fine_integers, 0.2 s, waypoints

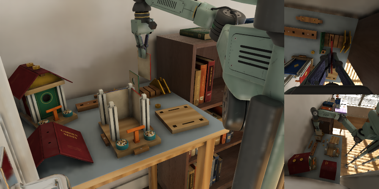R 800 -39 207, -1 0 -100, 13 -99 0, 3. Base. Camera -29 385 432, 82 -40 -41, -46 -89 -4
80023,-3854,20742,31343,2059,-153,308,0,0,0

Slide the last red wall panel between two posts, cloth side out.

76058,1556,26742,29288,11303,-88,0,30,34,-4
